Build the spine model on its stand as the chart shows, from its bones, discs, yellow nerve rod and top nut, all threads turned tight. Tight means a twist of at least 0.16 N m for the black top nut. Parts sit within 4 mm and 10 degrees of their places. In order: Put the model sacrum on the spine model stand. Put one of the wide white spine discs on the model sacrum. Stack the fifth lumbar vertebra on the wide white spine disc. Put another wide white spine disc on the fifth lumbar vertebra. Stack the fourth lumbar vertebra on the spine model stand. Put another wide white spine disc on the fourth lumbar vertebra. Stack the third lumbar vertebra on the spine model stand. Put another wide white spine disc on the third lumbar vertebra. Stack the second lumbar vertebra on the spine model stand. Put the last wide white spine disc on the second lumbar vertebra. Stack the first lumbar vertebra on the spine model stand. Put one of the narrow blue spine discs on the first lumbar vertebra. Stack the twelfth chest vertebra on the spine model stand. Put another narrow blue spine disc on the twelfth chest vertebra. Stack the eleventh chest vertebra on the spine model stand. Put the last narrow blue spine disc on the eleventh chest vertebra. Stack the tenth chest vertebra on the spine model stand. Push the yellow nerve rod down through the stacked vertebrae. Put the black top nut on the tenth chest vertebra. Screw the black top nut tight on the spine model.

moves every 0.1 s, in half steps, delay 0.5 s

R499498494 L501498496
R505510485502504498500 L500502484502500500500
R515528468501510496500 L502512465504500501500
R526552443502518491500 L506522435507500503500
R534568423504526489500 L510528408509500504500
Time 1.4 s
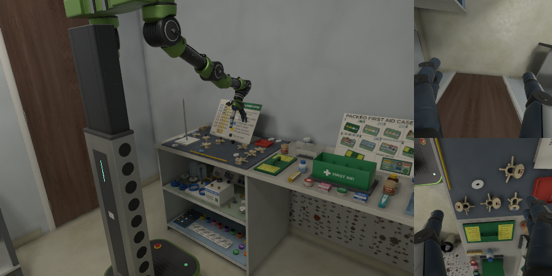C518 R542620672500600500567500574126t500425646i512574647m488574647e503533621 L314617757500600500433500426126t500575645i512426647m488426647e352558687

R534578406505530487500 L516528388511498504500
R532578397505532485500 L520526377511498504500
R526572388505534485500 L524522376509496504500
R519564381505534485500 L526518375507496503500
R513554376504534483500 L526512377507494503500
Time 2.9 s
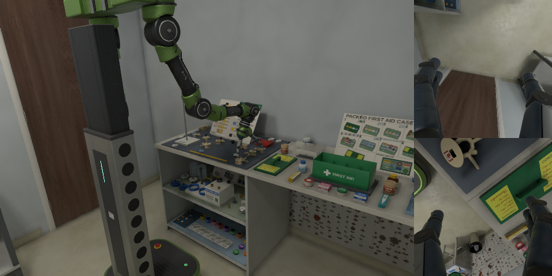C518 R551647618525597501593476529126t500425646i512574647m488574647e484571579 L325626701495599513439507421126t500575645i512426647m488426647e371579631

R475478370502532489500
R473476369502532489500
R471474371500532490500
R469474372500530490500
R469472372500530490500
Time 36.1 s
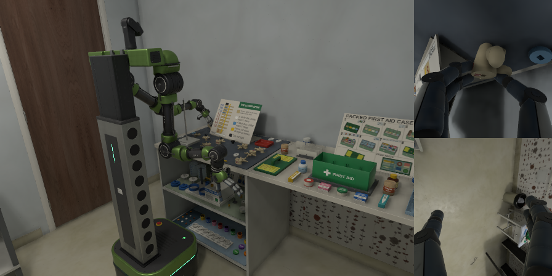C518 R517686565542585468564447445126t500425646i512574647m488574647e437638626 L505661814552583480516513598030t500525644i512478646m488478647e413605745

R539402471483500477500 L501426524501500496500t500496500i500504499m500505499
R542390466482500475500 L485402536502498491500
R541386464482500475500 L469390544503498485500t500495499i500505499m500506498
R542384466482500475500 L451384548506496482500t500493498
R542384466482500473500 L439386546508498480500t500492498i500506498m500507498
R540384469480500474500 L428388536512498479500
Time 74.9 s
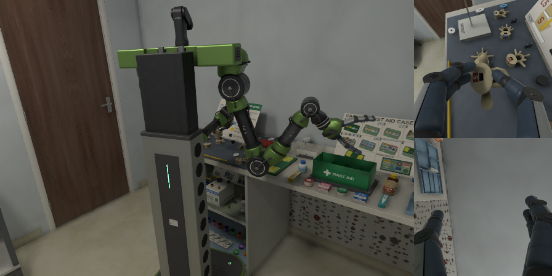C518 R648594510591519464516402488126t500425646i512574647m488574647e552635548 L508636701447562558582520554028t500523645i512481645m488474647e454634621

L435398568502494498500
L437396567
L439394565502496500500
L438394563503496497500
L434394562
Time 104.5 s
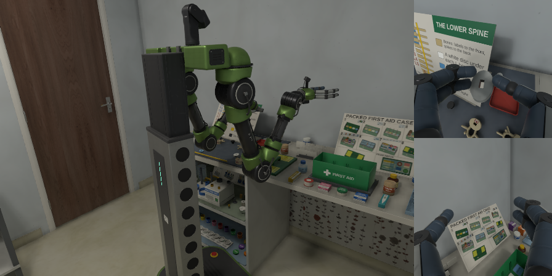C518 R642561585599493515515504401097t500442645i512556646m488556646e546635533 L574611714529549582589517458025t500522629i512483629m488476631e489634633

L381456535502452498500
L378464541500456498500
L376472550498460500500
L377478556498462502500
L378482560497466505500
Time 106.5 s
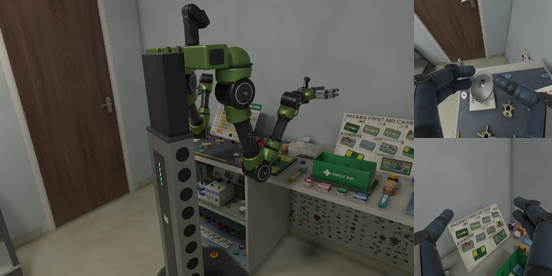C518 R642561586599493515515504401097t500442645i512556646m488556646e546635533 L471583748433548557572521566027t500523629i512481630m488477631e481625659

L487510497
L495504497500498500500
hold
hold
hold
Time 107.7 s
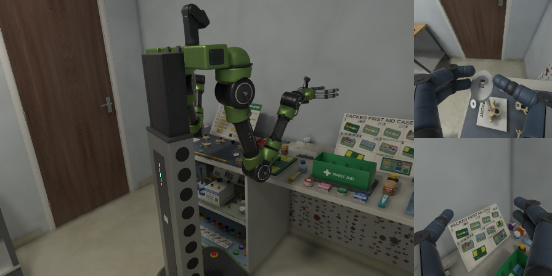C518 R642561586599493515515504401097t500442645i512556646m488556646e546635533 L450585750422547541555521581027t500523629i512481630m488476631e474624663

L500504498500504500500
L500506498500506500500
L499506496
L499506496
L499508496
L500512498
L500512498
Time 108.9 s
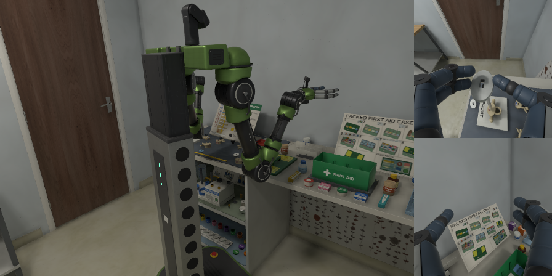C518 R642561586599493515515504401097t500442645i512556646m488556646e546635533 L450587750423547543557521579027t500523629i512481630m488476631e474625661

L500510498
L499508496
hold
hold
hold
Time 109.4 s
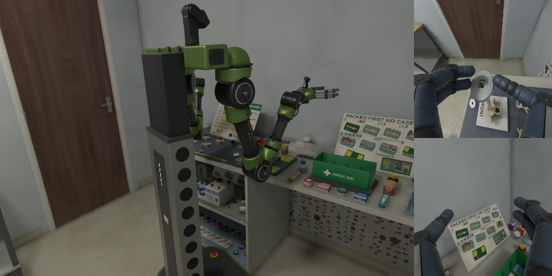C518 R642561586599493515515504401097t500442645i512556646m488556646e546635533 L450590750423547543557521579027t500523629i512481630m488476631e473627659

L499512496
L499528496
L499550496
L499566496
L499576496
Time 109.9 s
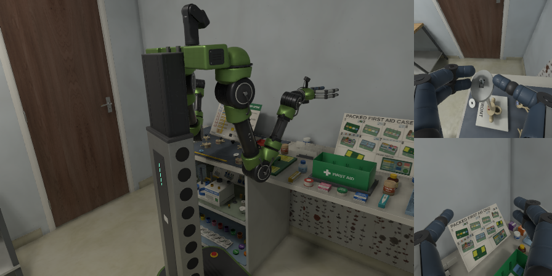C518 R642561586599493515515504401097t500442645i512556646m488556646e546635533 L450592750423547543557521579027t500523629i512481630m488476631e473627657

L499580496m500504499
L499584496
L499584496
L499584496t500497498
L499584496
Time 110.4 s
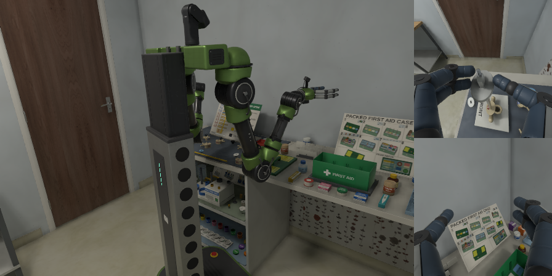C518 R642561586599493515515504401097t500442645i512556646m488556646e546635533 L450599750423547543557521579027t500523629i512481630m488476631e472630652

L499584496
L499584496
L499584496t500496498i500501500m500505499
L499584496t500495498
L499584496
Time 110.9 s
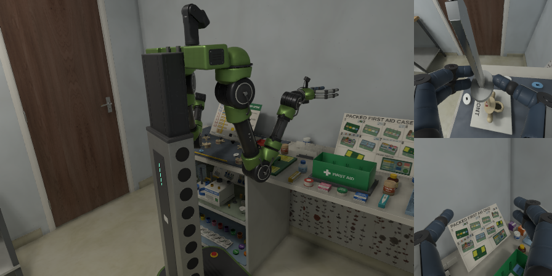C518 R642561586599493515515504401097t500442645i512556646m488556646e546635533 L450615750423547543557521579027t500523629i512481630m488476631e470634642

L499584496t500494497i500502499m500506498
L499580496
L499572496
L499558496t500494498
L499544496
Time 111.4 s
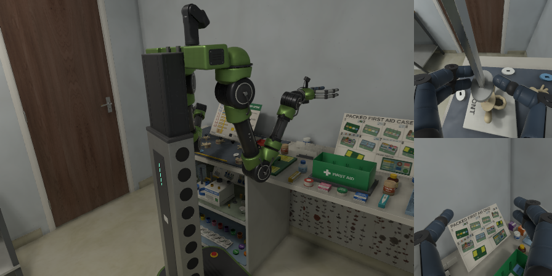C518 R642561586599493515515504401097t500442645i512556646m488556646e546635533 L450633750423547543557521579027t500523629i512481630m488477631e469637633

L499530496
L499520496
hold
L499504496
hold
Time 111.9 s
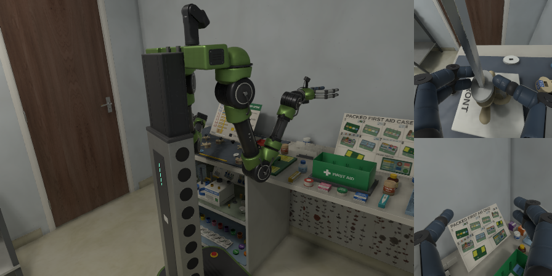C518 R642561586599493515515504401097t500442645i512556646m488556646e546635533 L450650750423547543557521579025t500522629i512483629m488477631e468637629

hold
L500498498
hold
hold
hold
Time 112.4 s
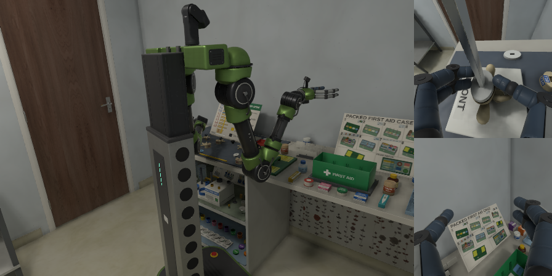C518 R642561586599493515515504401097t500442645i512556646m488556646e546635533 L450655750423547543557521579025t500522629i512483629m488477631e468638628

Lt500495498
Lt500498499m500502499
Lt500501500i500499500m500499500
Lt500502500i500498500m500498500
Lt500503500i500496500m500497500
Lt500504500i500495500m500496500
Lt500507500i500491501m500495500
Lt500505500i500492501m500497499
hold
Li500497501
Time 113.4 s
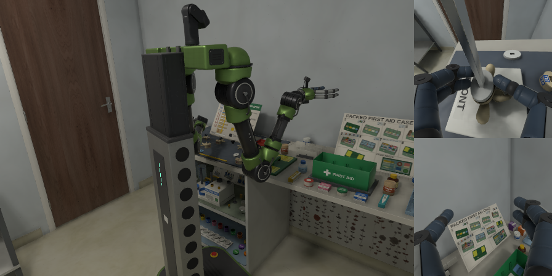C518 R642561586599493515515504401097t500442645i512556646m488556646e546635533 L450655750423547543557521579028t500524629i512482629m488475631e468638628

Li500498501
hold
hold
L503494495
L508488492
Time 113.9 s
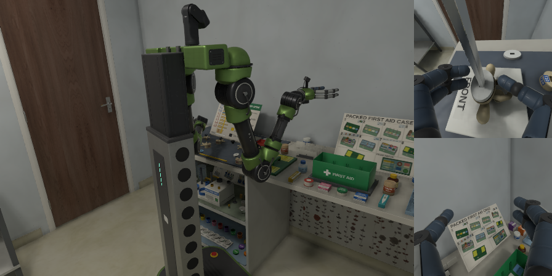C518 R642561586599493515515504401097t500442645i512556646m488556646e546635533 L450655750423547543557521579041t500530629i512473630m488471631e468638628

L523476485
L533462474500498500500
L521462456500492498500
L494472436499484496500
L456490424499478496500
L427504422502478498500
L409508422502482500500
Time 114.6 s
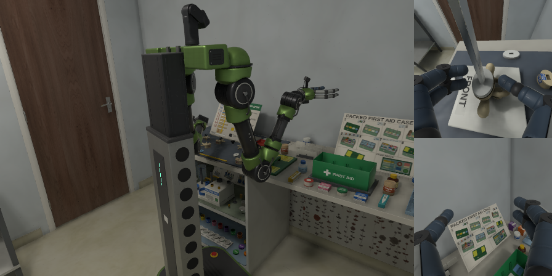C518 R642561586599493515515504401097t500442645i512556646m488556646e546635533 L452654749423547543558521579042t500530629i512471631m488471630e468638627

L403506423502486502500
L401510426500486502500
L402520428498484502500
L403532431497482503500
L404542437495482503500
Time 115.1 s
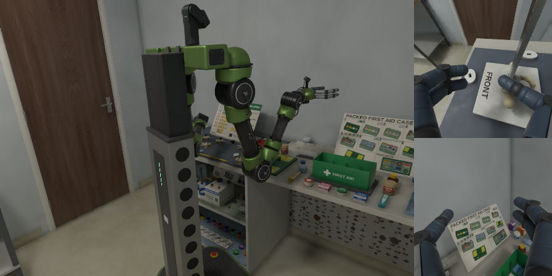C518 R642561585599493515515504401097t500442645i512556646m488556646e546635533 L447650736420549534549520585042t500530629i512471631m488471630e467639620

L412544446494484501500
L424540455494488501500
L448526471496492501500
hold
L489504494
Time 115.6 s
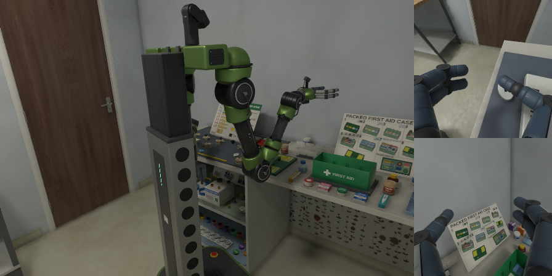C518 R642561585599493515515504401097t500442645i512556646m488556646e546635533 L426654721416548525539521590042t500530629i512471631m488471630e465639607

hold
L498500498
hold
hold
hold
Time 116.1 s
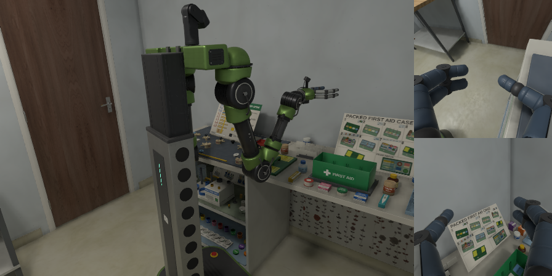C518 R642561585599493515515504401097t500442645i512556646m488556646e546635533 L414660714414548518532524591042t500530629i512471631m488471630e466638603

hold
L498500500
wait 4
B500500505
B498501515
B497503527
B496504539
B495505550
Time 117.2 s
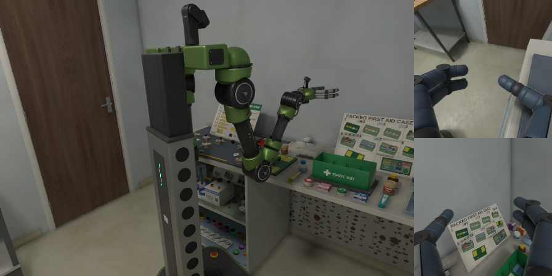C518 R642561585599493515515504401097t500442645i512556646m488556646e546635533 L414660714414548518532524591042t500530629i512471631m488471630e466638603

B493506559
B493506566
B492506571
B492507575
B492507576
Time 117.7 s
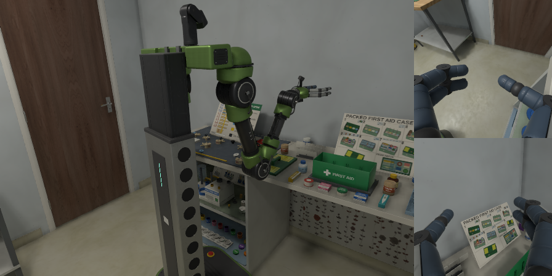C518 R637561602597493525525504403097t500442645i512556646m488556646e546635539 L397660707413548509523524594042t500530629i512471631m488471630e461638602

L500500498 B492506574
B492506571
B493506566
B494506558
B495505549
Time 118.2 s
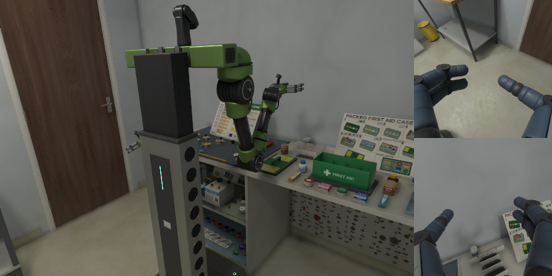C518 R617561639588493547547504412097t500442645i512556646m488556646e543635557 L358660685413548488500524597042t500530629i512471631m488471630e445638597

B496503538
B497502526
B499502514
B500501507
B502500512
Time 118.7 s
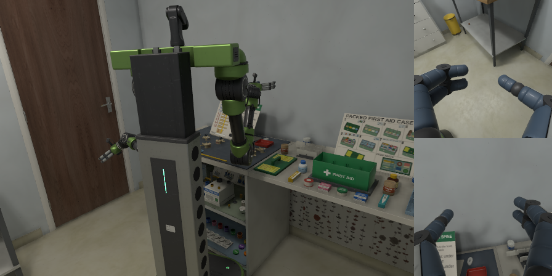C518 R585561672573493568568504427097t500442645i512556646m488556646e535635575 L324661651419548466475524594042t500530629i512471631m488471630e430638588

B503500524
B505500536
B507500547
B508500557
B509501564
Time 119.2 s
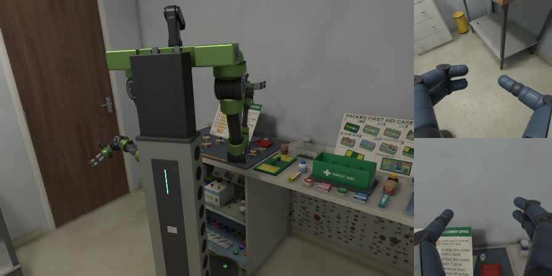C518 R572561683567493574575504434097t500442645i512556646m488556646e531635580 L314661636423548459467524591042t500530629i512471631m488471630e425638584

B510501570
B510501574
B510501575
B510501574
B510501571
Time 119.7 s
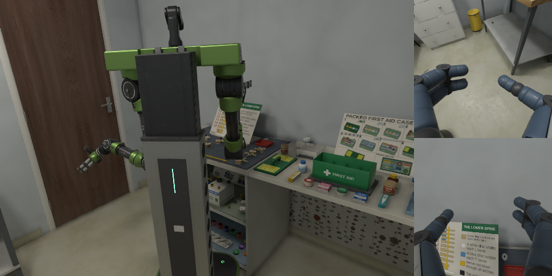C518 R549561703553493585585504447097t500442645i512556646m488556646e527635593 L303660613431548446452524584042t500530629i512471631m488471630e422638581

B509501566
B508500558
B507500549
B505500538
B503501526
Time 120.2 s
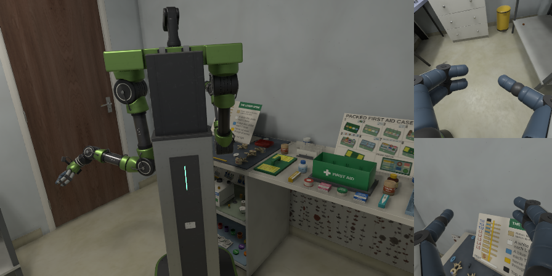C518 R505561726527493596596504473097t500442645i512556646m488556646e515635615 L294660571449548429430524567042t500530629i512471631m488471630e417638574

B502500513
hold
hold
hold
hold
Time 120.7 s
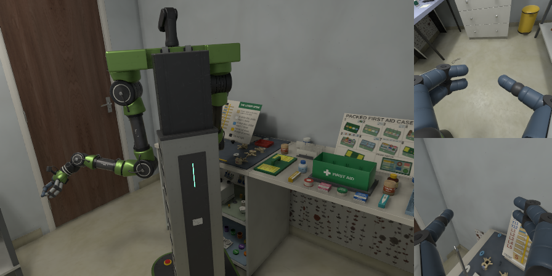C518 R474561735510493599599504491097t500442645i512556646m488556646e502635628 L294661544462548421419524554042t500530629i512471631m488471630e415638568

hold
hold
Rt500497501i500503501m500503501
Rt500491501i500509501m500509501
Rt500487501i500514501m500514501
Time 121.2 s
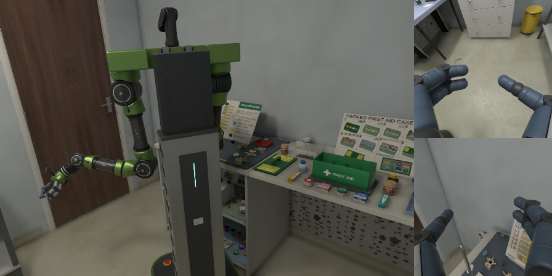C518 R471561735507493600600504493097t500442645i512556646m488556646e500635630 L295660541464548420418524552042t500530629i512471631m488471630e415638568

Rt500488500
Rt500491499i500509499m500509499
Rt500495499
hold
hold
R508524492495496497500t500505500i500495500m500495500
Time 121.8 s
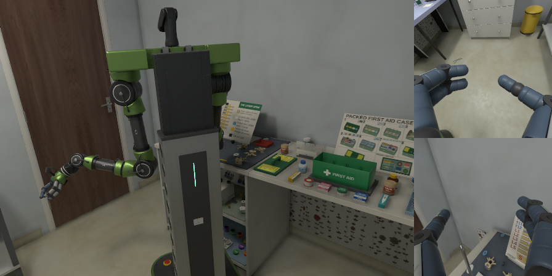C518 R471561735507493600600504493108t500437646i512562647m488562647e500635630 L295660541464548420418524552042t500530629i512471631m488471630e415638568

R515550484489492494500t500512500i500488500m500488500
R524582478481486490500t500512500i500488500m500488500
R529600473479484486500t500511500i500489500m500489500
R532614468474482483500t500511500i500489500m500489500
R531618466474480483500t500511500i500489500m500489500
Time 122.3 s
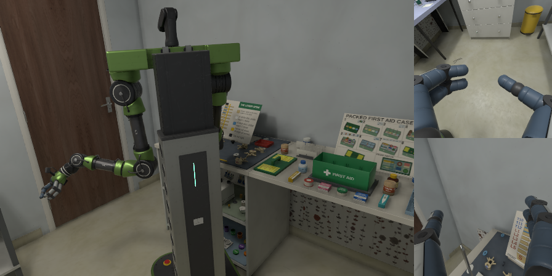C518 R471561735507493600600504493126t500425645i512573647m488573647e500635630 L295660541464548420418524552042t500530629i512471631m488471630e415638568

R531620466474480485500t500511500i500489500m500489500
R531620466474480485500t500511499i500489498m500489498
R531620466475480487500t500511495i500489493m500489493
R531618466475480487500t500508494i500494496m500494496
R533618466475480489500t500508500i500494499m500494499
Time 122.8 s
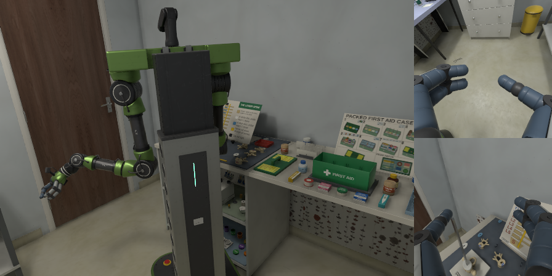C518 R475580731497507600600495503096t500443646i512555647m488555647e506637619 L295660541464548420418524552042t500530629i512471631m488471630e415638568

R535618465477480489500t500502497i500498497m500498497
R537618463477480489500t500506499i500495499m500495499
R539616463477478487500t500514496i500489498m500489498
R540614460475478487500t500499497i500501498m500501498
R540614458474478485500t500502499i500498499m500498499
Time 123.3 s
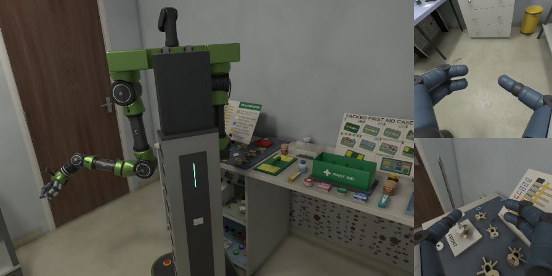C518 R481606724484526595597488520065t500459641i512540642m488540642e509639605 L295660541464548420418524552042t500530629i512471631m488471630e415638568

R536616459475480487500t500492498i500506498m500506498
R531616466477480489500
R520606479480484492500
R509588494487488495500
R502558500491494496500
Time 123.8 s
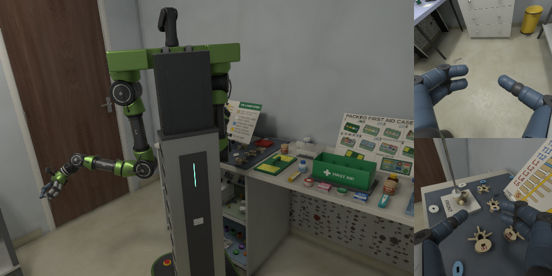C518 R488631716473543586592484537050t500467639i512534640m488534640e508639597 L295660541464548420418524552042t500530629i512471631m488471630e415638568

hold
hold
hold
hold
R497516507
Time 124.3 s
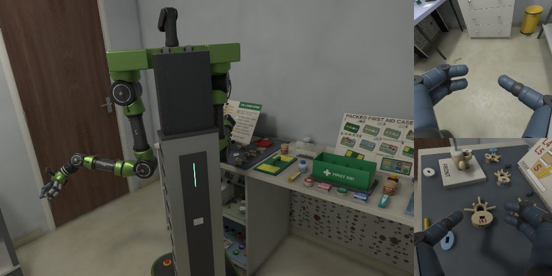C518 R493652711466556576586484549060t500461637i512538639m488538639e507638596 L295660541464548420418524552042t500530629i512471631m488471630e415638568

R495536515
R491550523
R489554525
R491548523
R492540518
R495528513
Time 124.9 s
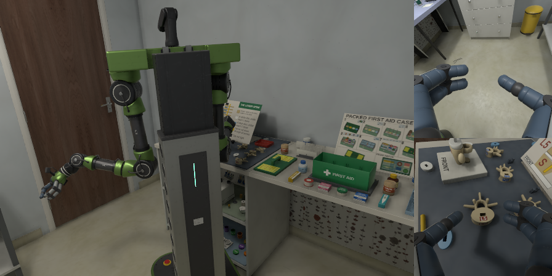C518 R493656711466558574585484550060t500461637i512538639m488538639e508639597 L295660541464548420418524552042t500530629i512471631m488471630e415638568

R496520509
hold
hold
hold
hold
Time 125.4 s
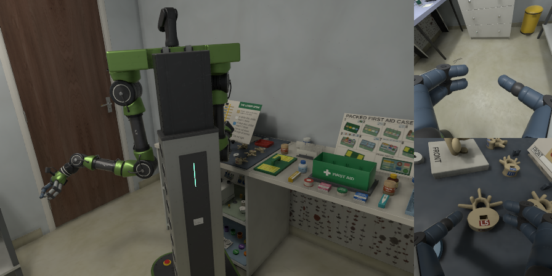C518 R491666716466558574585484551060t500461637i512538639m488538639e508639599 L295660541464548420418524552042t500530629i512471631m488471630e415638568

Rt500504494i500495494m500495494
Rt500512492i500488492m500488492
Rt500506497i500498499m500498499
Rt500502500i500499500m500499500
Rt500502499i500499500m500498499
Rt500504498m500495498
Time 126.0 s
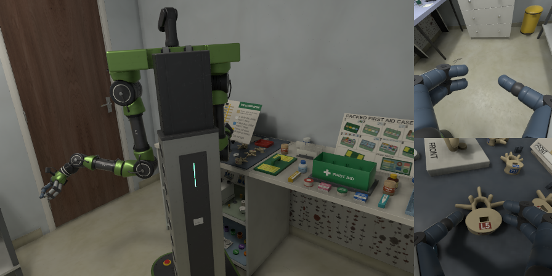C518 R490669718466558574585484550060t500461637i512538638m488538638e509639600 L295660541464548420418524552042t500530629i512471631m488471630e415638568

hold
Ri500498499m500497499
hold
Ri500499499m500496498
Rt500504497i500498497m500495496
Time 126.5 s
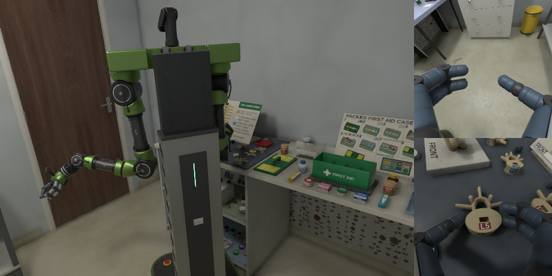C518 R490669718466558574585484550046t500468632i512531634m488532634e509639600 L295660541464548420418524552042t500530629i512471631m488471630e415638568

Rt500505496
Rt500507497i500496498m500492497
R502494498
R500488500
R500472500
R498450502500502500500
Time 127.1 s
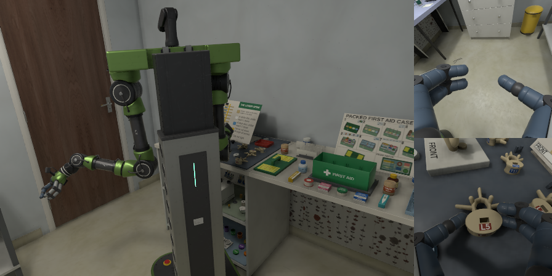C518 R490669718466558574585484551043t500470630i512528631m488532632e509639600 L295660541464548420418524552042t500530629i512471631m488471630e415638568

R495428505500508498500
R488416511497518495500
R481412515494528493500
R473414516494534493500
R469418515495538495500
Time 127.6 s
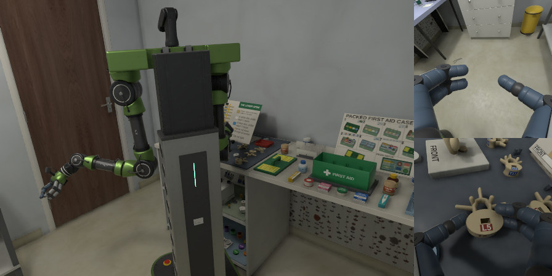C518 R490667718466558574585484550040t500471629i512524630m488533632e509639601 L295660541464548420418524552042t500530629i512471631m488471630e415638568

R464418514498540498500
R462418513500540502500
R457416510503540503500
R455416508503540505500
R453414508503540505500
